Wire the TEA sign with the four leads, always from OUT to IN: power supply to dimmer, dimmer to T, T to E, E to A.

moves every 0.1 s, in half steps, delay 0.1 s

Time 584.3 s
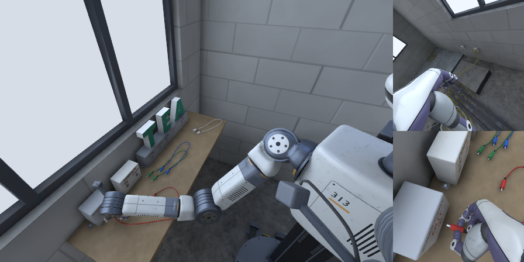C539 R409690336442579478539550577001t518535606i519557607m506546562r490543555l478543550e508656332 L522587248500600500579500561096t515512623i521394624m504394625r487393622l472396602e592553198

R499502502500500497500
R495500503498498493500
R492496503495496490500
R493498505494496489500
R492500506497498492500
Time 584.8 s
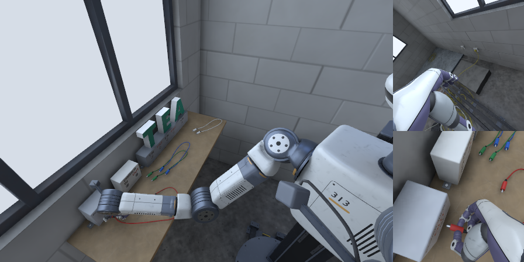C539 R408690337447581475540550577001t518535606i518557607m506546562r490543555l478543550e506654332 L522587248500600500579500561096t515512623i521394624m504394625r487393622l472396602e592553198

R488500505
R485500505500500497500
R485498505498502496500
R488498505
Rt502509495i502491495m500499501l501499501
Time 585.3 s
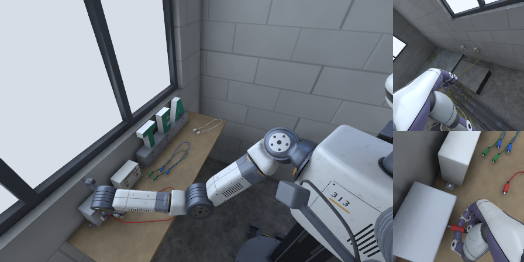C539 R406690338451583474542549576001t517535606i518557607m506546562r490543555l478543550e501649333 L522587248500600500579500561096t515512623i521394624m504394625r487393622l472396602e592553197

Rt502511494i502489494
Rt503513492i503487492
Rt502515491i503485491
R496500502500502500500t504523485i505479485r500500501
R490500505500502497500t504525482i505477482
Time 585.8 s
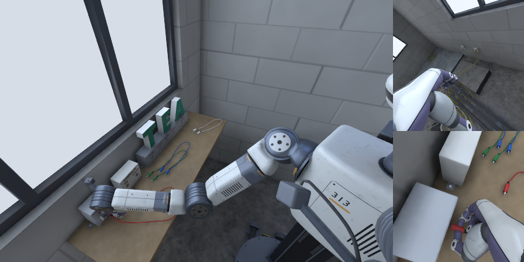C539 R405690338451583474542549576000t517536605i519557607m506545562r490543555l478542551e500648333 L522587248500600500579500561096t515512623i521394624m504394625r487393622l472396602e592553197

R486498507498504496500t505527481i506475481
R485498508498504496500
R482496508498504496500t505526482r500500499
R479498511498504496500
R481498510
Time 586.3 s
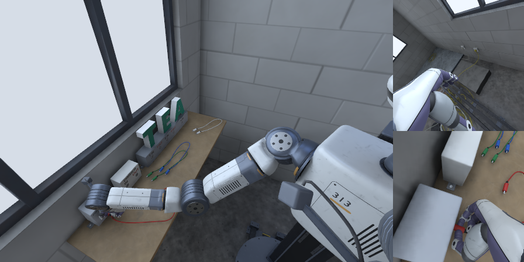C539 R404690339453585474547548574000t516537605i518558607m506545562r490543556l478542551e497644334 L522587248500600500579500561096t515512623i521394624m504394625r487393622l472396602e592553197

R479498511
R477498511499500502500
R474500512
R496506502500500500500
hold
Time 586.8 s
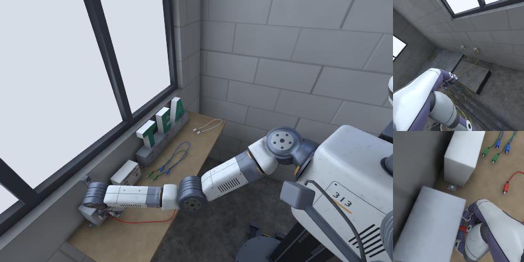C539 R402690339454585474548549573000t512538605i518558608m506545562r490543556l478542551e494640334 L523586248500600500579500561096t515512623i521394624m504394625r487393622l472396602e592553197

hold
hold
hold
hold
R497504500
R501504498t506520487i505479486
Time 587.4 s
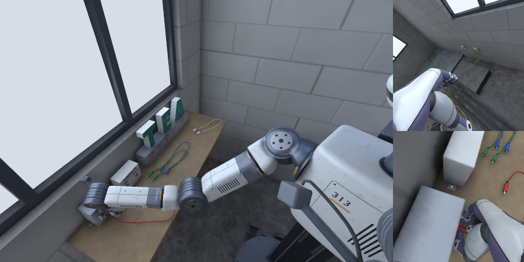C539 R403690339454585474548548573000t514538605i519558608m506545562r490543556l478542551e495641334 L522587248500600500579500561096t515512623i521394624m504394625r487393622l472396602e592553197

Rt502507496i502492496
Rt500499500i500501500
Rt500497500i500503500
Rt500495501i499505500
Rt502493501i499506500m500499505r500498504l501498502
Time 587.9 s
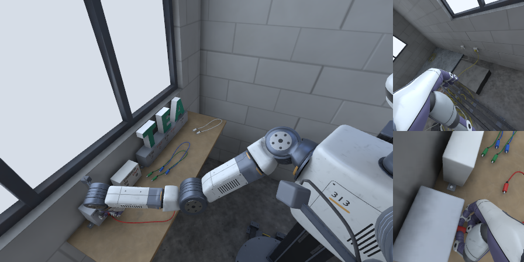C539 R403690339454585474548548573001t513536605i519559608m506545562r490543556l478542551e496642334 L522587248500600500579500561096t515512623i521394624m504394625r487393622l472396602e592553198

Rt504493501i499505500m500498507r500499504l501498505
Rt503497501i499502500m500499509r500498507l500499504
R503498500t502500500m500500506r500500504l500499503
R510488506m500501504r500500503
R522480514501496498500r500500502l500500502
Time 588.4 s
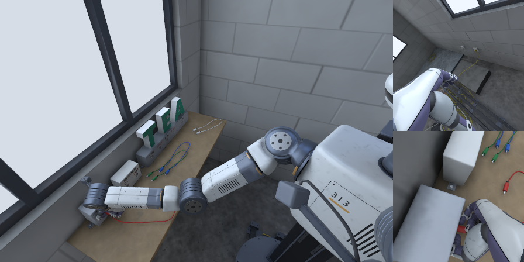C539 R403690339454585474548548573011t517528606i517565608m506543572r490541562l478540556e496642334 L522587248500600500579500561096t515512623i521394624m504394625r487393622l472396602e592553198

R537482524507480498500m500500502r500500502l500500502
R552490532514462499500r500500502
R556498536518448500500l501500502
R555504535521442503500r500499501
R550508533520440504500r500499501
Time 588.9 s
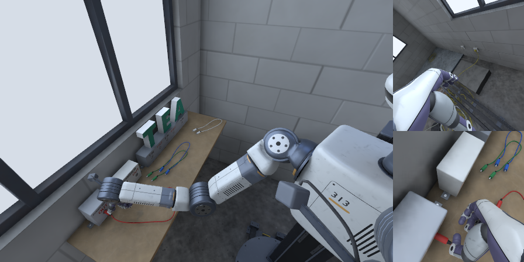C539 R414687345461587471529541586010t517529606i517565608m506543574r490541565l478539558e506655339 L522587248500600500579500561096t515512623i521394624m504394625r487393622l472396602e592553197

R549508532520440507500
R548506534518440510500e576550577
R550508533516440512500e579542585
R549508535515440513500
R550508533514440515500
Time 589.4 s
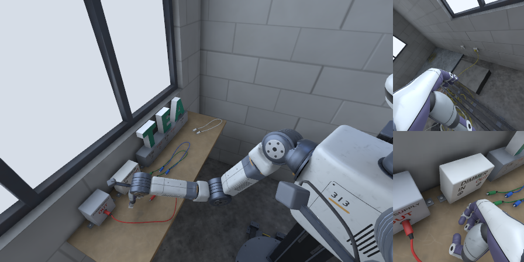C539 R427689354471590469477525594010t517529606i517565608m506543574r490540566l479539559e524669356 L522587248500600500579500561096t515512623i521394624m504394625r487393622l472396602e592553197

R548506534511440518500
R548508534510440519500
R548508534507440519500
R549508532505442518500
R546506530502456515500
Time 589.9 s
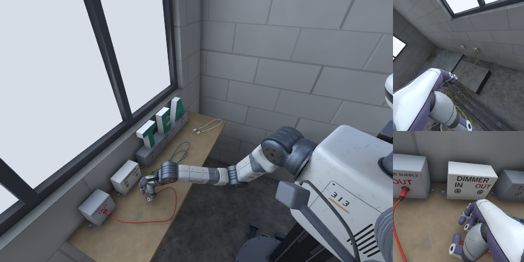C539 R440691362475590464428508569010t517529606i517565608m506543574r490540566l479539559e548672378 L522587248500600500579500561096t515512623i521394624m504394625r487393622l472396602e592553197

R539506526501472508500e559480554
R522504514499488504500e532486530
Re512494511
R500502500
hold
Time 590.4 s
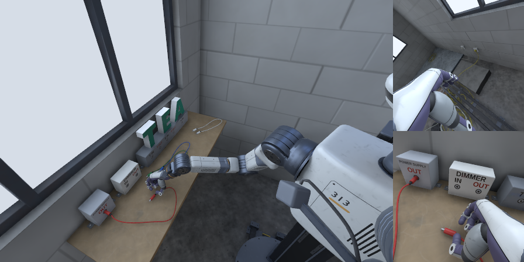C539 R448691367477588459414501551010t517529606i517565608m506543574r490540566l479539559e560668390 L522587248500600500579500561096t515512623i521394624m504394625r487393622l472396602e592553197

hold
hold
R500510494
R498520490
R496526486
R495526488500498500500
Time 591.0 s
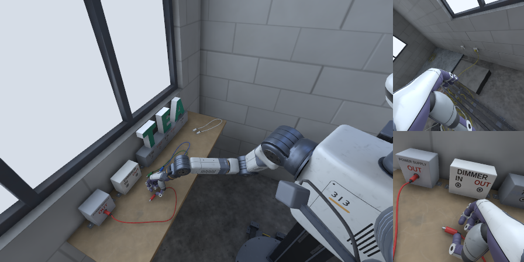C539 R448694366477588459414501551010t517529606i517565608m506543574r490540566l479539559e560669389 L522587248500600500579500561096t515512623i521394624m504394625r487393622l472396602e592553197

R495522490
R497518492t500505501i500495500
R497512495
Rt500504500i500495500
Ri500495500
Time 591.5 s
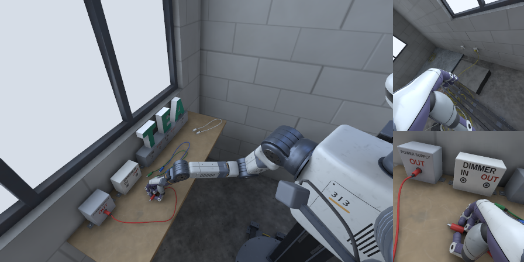C539 R447699364477588459414501550005t517532607i518562608m506543574r490540566l479539559e560670387 L522587248500600500579500561096t515512623i521394624m504394625r487393622l472396602e592553197

R500504500t500501500i501495500
Rt500499500i500499500
Rt500501499i500498499m500500499r500500499
R501502498t501505497i501495497m500500497r500500497l500500498
R501494498t501512493i502489493
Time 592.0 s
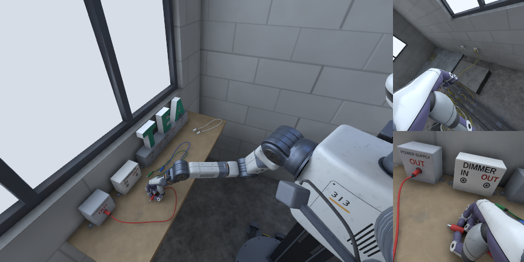C539 R446699364477588459414501550003t517533606i518558608m506543574r490540566l479539559e560670387 L522587248500600500579500561096t515512623i521394624m504394625r487393622l472396602e592553197

R500482500498504499500t503518489i504483489m500500497r500500497l501500497
R499468502498518496500t502514492i503487492m500500497r500500497
R494462500497536495500t501511495i502489495m500500497r500500497l501501498
R487468499498550493500t501509496i502491496m500500497r500500497l500500498
R480476501497558492500t501511494i502489494m500500497r500500497l500500498
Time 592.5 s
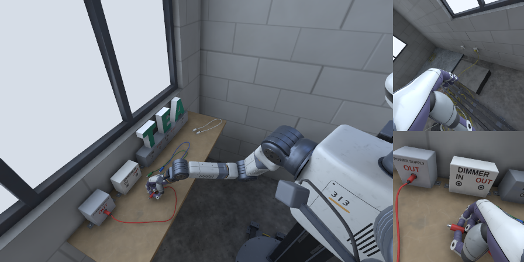C539 R446693364474588461421504561000t518535605i519557607m507543569r490540561l479540556e558672382 L522587248500600500579500561096t515512623i521394624m504394625r487393622l472396602e592553197

R475484502495560493500t502514493i503487492m500500497l500500498
R473490503494562492500t502516492i503485491m500500497r500501497l500501498e440510429
R470494503494560492500t503518490i504483489m500500497l500501498
R469496505494560495500t502517490i503484490m500501498
R470498503493560496500i504483489r499501499l500501499
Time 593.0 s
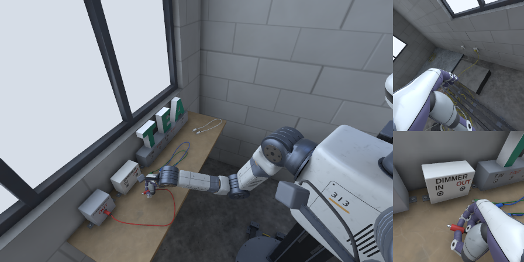C539 R440689365463589473463512592000t517535606i519557608m507543565r490541557l479540552e544676364 L522587248500600500579500561096t515512623i521394624m504394625r487393622l472396602e592553198

R470500503493560496500i503484489m500501499l500501499
R470500503493560496500i503483489m500501499r500502499
R469500505491560498500t502515491i503485490e432470451
R468500506490560499500t502515492i502485491e432464459
R467500508492556501500t502510495i502490494m500500499r499501499l500501499
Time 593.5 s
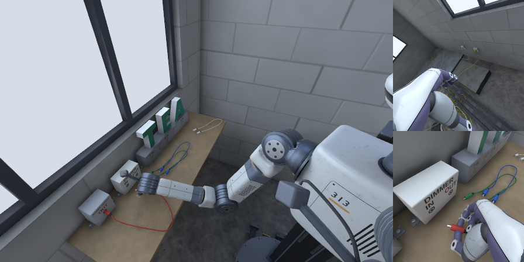C539 R431689367455589489517520597001t517535606i519557608m507545563r490543556l478542551e527671347 L522587248500600500579500561096t515512623i521394624m504394625r487393622l472396602e592553198

R467502508494538500500t502508496i501491495
R471506509497518500500
R482504508
Rm500500501l501499501
hold
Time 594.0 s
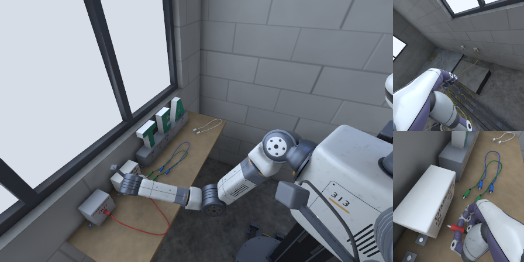C539 R424690369453588499544524587001t518535606i519557607m507545562r489543555l478543550e515663342 L522587248500600500579500561096t515512623i521394624m504394625r487393622l472396602e592553197

hold
R493500502502498501500
R488502505502496504500
R485502508502496504500
R485502508
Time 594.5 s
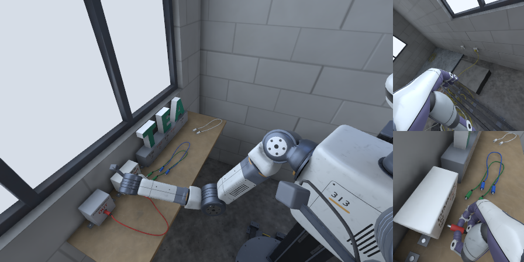C539 R422690370452588499542524587001t518535606i519557607m507545563r489543555l478542551e515663343 L522587248500600500579500561096t515512623i521394624m504394625r487393622l472396602e592553197

R485498505500502500500
R486498504500504497500
R492498503
Rt502511494i502490494
Rt502513494i502488493
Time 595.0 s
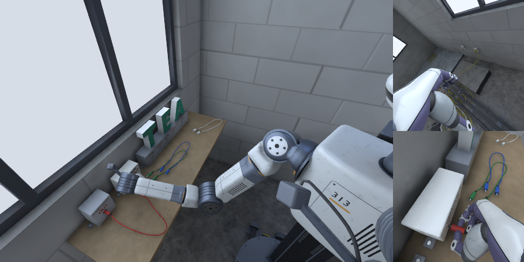C539 R420690371453588499543524587001t517535606i519557607m507545563r489543555l478542551e512661343 L522587248500600500579500561096t515512623i521394624m504394625r487393622l472396602e592553197

Rt503515492i503486491
Rt503517491i502484489
Rt504518489i500481486
Rt505519488
Rt504517490i503483489
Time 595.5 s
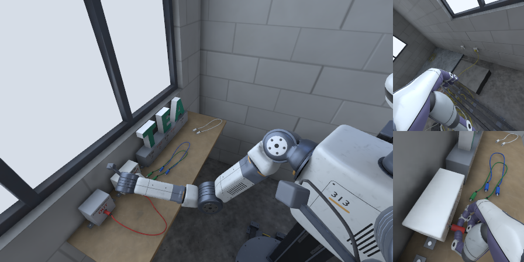C539 R419690371452588499543524587000t517536606i519557608m507545563r489543555l478542551e512661343 L522587248500600500579500561096t515512623i521394624m504394625r487393622l472396602e592553197

R499500502498500499500t503513493i503487492m500500499
R495500503497502497500
R489500504498504496500t503516491i503484490
R485498505498504496500t504518489i504482487m500500501
R483498507498504496500t505521487i505480485
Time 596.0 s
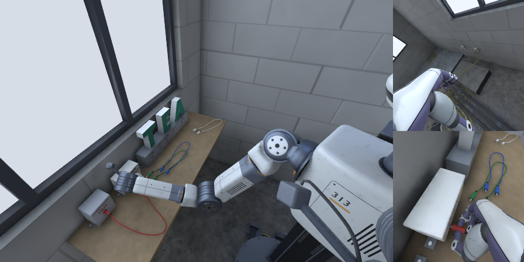C539 R419690371454589499544524586000t516536605i518557608m507545562r489543555l478542551e510660343 L522587248500600500579500561096t515512623i521394624m504394625r487393622l472396602e592553197

R481500507498504496500t506523485i506477482
R478500510500504497500t506525483i506476480
R478500510498504499500
R478498510i506475480
R497502500500500500500t506524483
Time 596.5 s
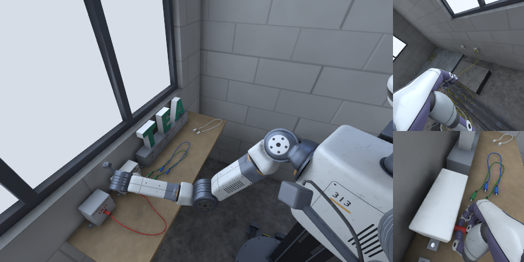C539 R417690372457590499548523584000t515537605i518557608m507545563r489543555l478542551e506656343 L523587248500600500579500561096t515512623i521394624m504394625r487393622l472396602e592553197

R500502500
hold
hold
hold
hold
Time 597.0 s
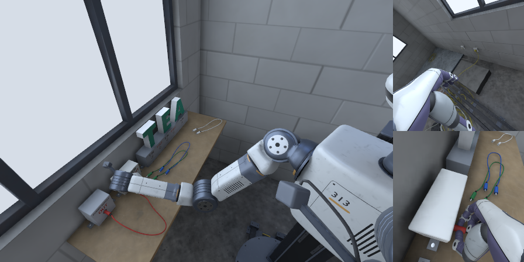C539 R417690372457590500548524584000t515537605i519557608m507545563r489543555l478542551e507657343 L522587248500600500579500561096t515512623i521394624m504394625r487393622l472396602e592553197

R498498499
R500498500t504519488i504480486
Rt501507496i501492496
Rt500499500i500501500
Rt500497500i500503500
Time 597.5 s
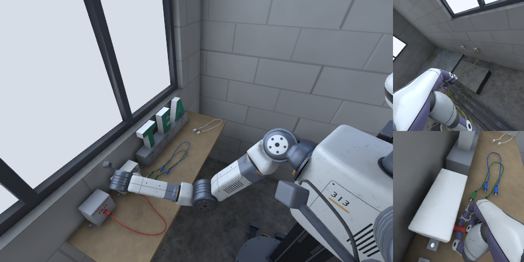C539 R418690372457590499548524584000t515536605i519557608m507545563r489543555l478542551e507657343 L522587248500600500579500561096t515512623i521394624m504394625r487393622l472396602e592553197

Rt501495502i500505500
Rt501492501i499506499m500499505r500498504l500498504
R501502498t502495500m500499506r500499503l500499503
Rt502498500m500500506r500498506l501498506
R503498500t501499500i499502500m500500506r500499503l501500503
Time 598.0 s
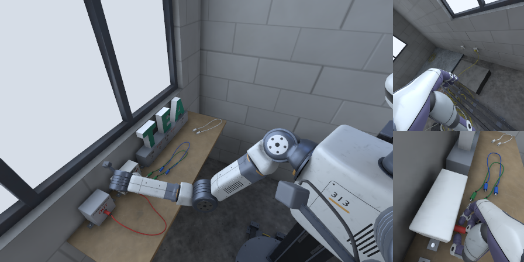C539 R417690372457590500548523584011t516528606i518565608m507544567r490542558l478540554e507657343 L522587248500600500579500561096t515512623i521394624m504394625r487393622l472396602e592553197

R508484499i500501500m500499505r500500502l500500503
R518472500500496500500t500499500r500500502l500500502
R537470500503478497500
R554476505508460494500m500500501r500500502
R561492524512446492500r500500502l501500501
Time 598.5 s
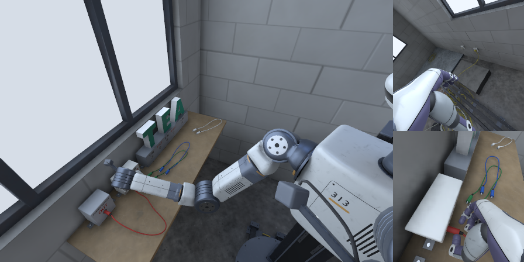C539 R422685372458591497543523587012t517527607i517566607m507543573r490541563l478540558e510660343 L522587248500600500579500561096t515512623i521394624m504394625r487393622l472396602e592553197

R562508544512440492500r500500502
R558516556514438493500l501500501e586542584
R556516560515438495500r500499501e591534590
R555516559514438496500r500499501e592524589
R552518556513442498500e593514582
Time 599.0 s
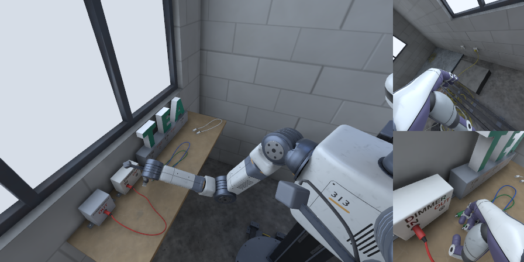C539 R437686382467594489494510599012t517527607i517566607m507543574r490541565l479539559e532672361 L522587248500600500579500561096t515512623i521394624m504394625r487393622l472396602e592553197

R543520545511456499500e578506563
R530520532507474501500e556502539
R515514516503488500500
hold
hold
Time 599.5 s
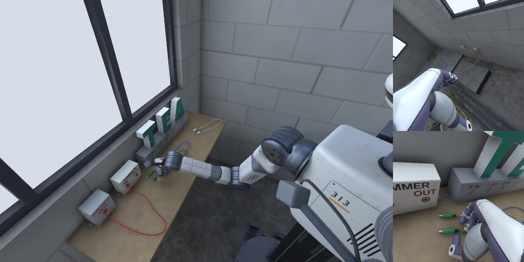C539 R447691392473595486461502592012t517527607i517566607m507543574r490540566l479539559e549674375 L522587248500600500579500561096t515512623i521394624m504394625r487393622l472396602e592553197

hold
R495512496500502500500
R491524495
R487530494500504500500
R487528494
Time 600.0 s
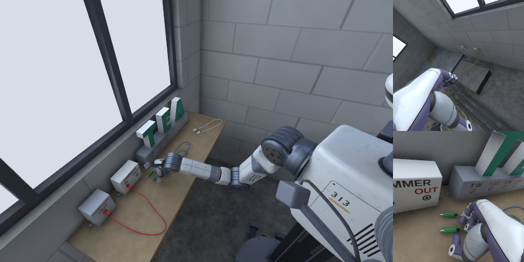C539 R446693391473595486462502592012t517527607i517566607m507543574r490540566l479539559e549674374 L522587248500600500579500561096t515512623i521394624m504394625r487393622l472396602e592553198

R490524494
R493520496t500505500i500495500
R496512499
R498508499
Ri501495500
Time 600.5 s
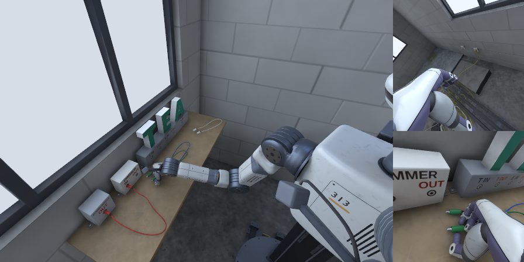C539 R444699390472595487463502593007t517531607i518563608m507543574r490540566l479539559e547674372 L522587248500600500579500561096t515512623i521394624m504394625r487393622l472396602e592553198

hold
Rt500502500i500495500
Rt501500499i500499499
Rt501503498i501497498m500500497r500500498l500500498
Rt501506496i501495496r500500497
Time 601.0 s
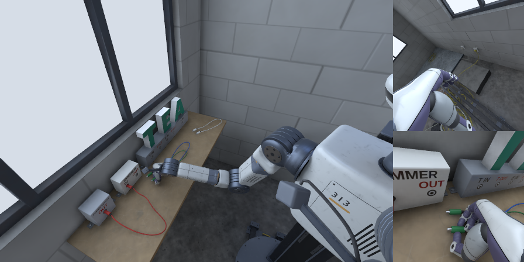C539 R444699390472595487463502593004t517532606i518559608m507543574r490540566l479539559e547674372 L522587248500600500579500561096t515512623i521394624m504394625r487393622l472396602e592553198

Ri501495497m500500497l501500497
Rt500506498i500495499m500500497r500500497
Rt500502500i500497501m500500497r500500497l501501498
R500498500i500497500m500500497l500500498
R500490500t500506497i501494497m500500497r500501497l500500498
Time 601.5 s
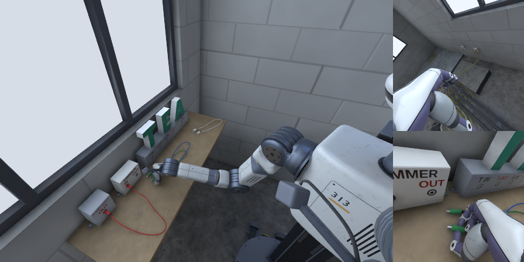C539 R444699390472595487463502593002t518534606i518558607m507543569r490540562l479540556e548674372 L522587248500600500579500561096t515512623i521394624m504394625r487393622l472396602e592553198

R499480502499504502500t501508496i502492496m500500497l500500498
R498468499494520500500m500500497r500501497l500501498
R497464495489538501500t501510495i502491496l500501498
R491466486487550502500t500511495i501490496m500501498r500501498l500501498e446496453
R485474481486556504500t501513493i501489494e440492447
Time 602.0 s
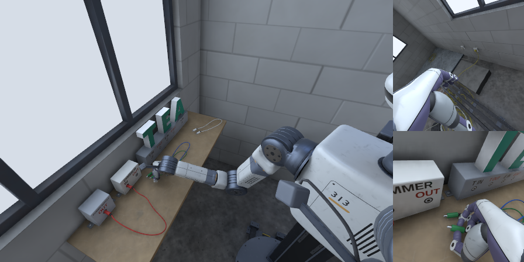C539 R444693390470594487476506597001t518534606i520557607m507543565r490541558l478541553e543674368 L522587248500600500579500561096t515512623i521394624m504394625r487393622l472396602e592553198

R480486477485560505500t501515492i502487493r500501499l500501499e438488440
R478496473485560505500m500501499r500501499
R474500475486558507500t501509495i502492496m500501498l500501499
R470502479488556508500m500501499r499501499
R468506494492540506500
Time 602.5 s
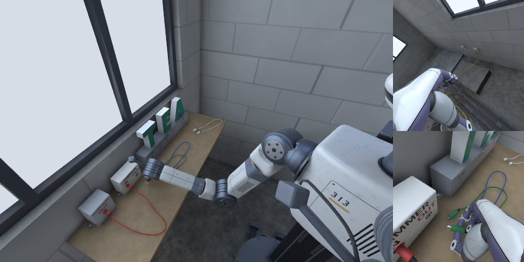C539 R438690384460591493526519595001t518535606i519557607m507545563r490542556l478542551e528671353 L522587248500600500579500561096t515512623i521394624m504394625r487393622l472396602e592553198

R470506503496520505500
R482504508499506502500
hold
hold
hold
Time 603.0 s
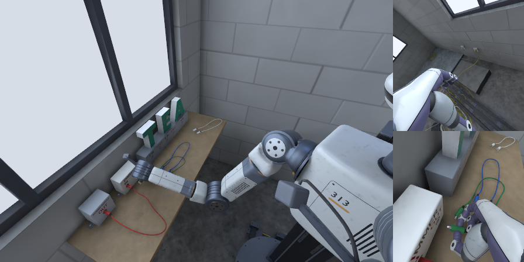C539 R432691384456590497543524587002t518534606i520557608m507545562r489543556l478542551e520667348 L522587248500600500579500561096t515512623i521394624m504394625r487393622l472396602e592553198

R494498500497506495500
R490498505495510488500
R488496508493514483500
R489498506493514483500
R488496505493514483500
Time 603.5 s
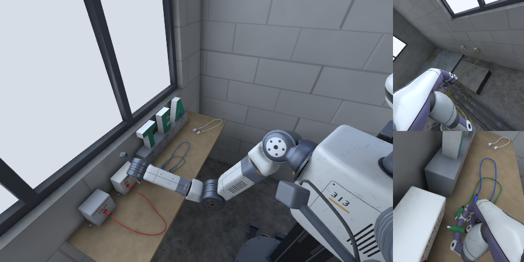C539 R431691385462593497550523583002t518534606i520557608m507545562r489543556l478542551e515663348 L522587248500600500579500561096t515512623i521394624m504394625r487393622l472396602e592553197

R488496505493512483500
R486496507
R486500507
R486500507
R488500505
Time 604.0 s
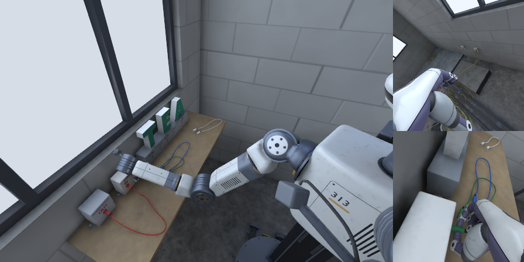C539 R428690387472596495559521578002t518534606i520557608m507545562r489543556l478542551e506656349 L522587248500600500579500561096t515512623i521394624m504394625r487393622l472396602e592553197

R490500505500498500500t502511495i501490495
Rt502512493i501488493
Rt503514492i502487491
Rt504516491i501485490
R496500502t504518489i501483489
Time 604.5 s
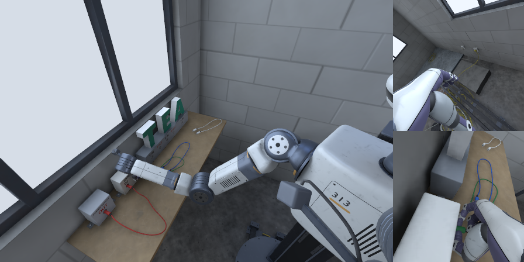C539 R427690387472596495558521578001t516535606i521556607m507545562r489543556l478542551e505655350 L522587248500600500579500561096t515512623i521394624m504394625r487393622l472396602e592553198

Rt505520488i504482488
Rt505523485i505480485
R493500505t506526482i506477482
R489500506500498500500
R486500509502496501500
